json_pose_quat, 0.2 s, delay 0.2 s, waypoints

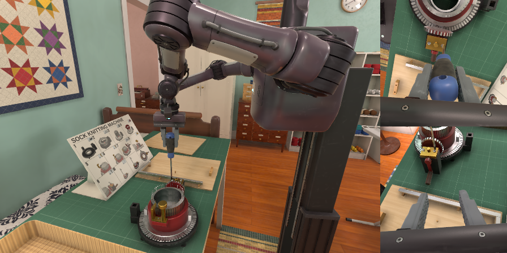R 492 -218 223, -13 76 -64, 99 17 0, 44. L 433 -6 266, 0 0 -100, 100 6 0, 33. Base. Camera 284 657 560, 11 -94 -32, -99 -11 0
{"right": {"position": [0.492, -0.218, 0.223], "rotation": [0.323, -0.583, -0.694, -0.273], "gripper": 0.044}, "left": {"position": [0.433, -0.006, 0.266], "rotation": [0.000, 0.685, 0.728, 0.003], "gripper": 0.033}, "base": [0.000, 0.000, 0.000]}

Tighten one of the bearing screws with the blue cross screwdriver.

{"right": {"position": [0.492, -0.217, 0.223], "rotation": [0.322, -0.581, -0.697, -0.271]}, "left": {"position": [0.432, -0.008, 0.261], "rotation": [0.000, 0.294, 0.956, -0.001], "gripper": 0.000}, "base": [0.000, 0.001, 0.000]}
